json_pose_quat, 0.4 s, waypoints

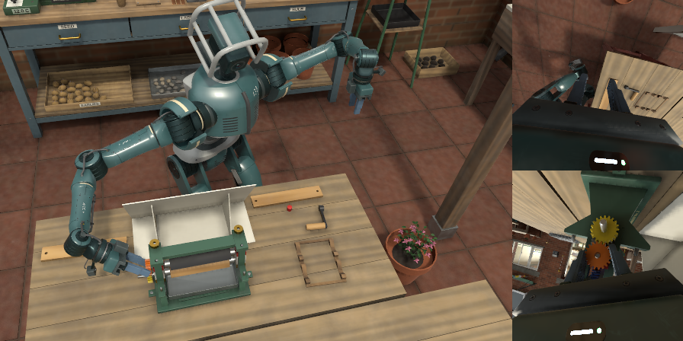R 338 -586 159, 62 59 -53, -79 46 -42, 41. L 376 329 315, 0 0 -100, 87 -49 0, 38. Base. Camera 1053 -898 1372, -47 50 -73, 69 72 5
{"right": {"position": [0.338, -0.586, 0.159], "rotation": [0.483, -0.518, 0.703, 0.060], "gripper": 0.041}, "left": {"position": [0.376, 0.329, 0.315], "rotation": [0.002, -0.864, -0.503, 0.000], "gripper": 0.038}, "base": [0.000, 0.000, 0.000]}

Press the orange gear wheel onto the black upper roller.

{"right": {"position": [0.339, -0.582, 0.157], "rotation": [0.483, -0.519, 0.703, 0.060], "gripper": 0.032}, "left": {"position": [0.376, 0.330, 0.315]}}
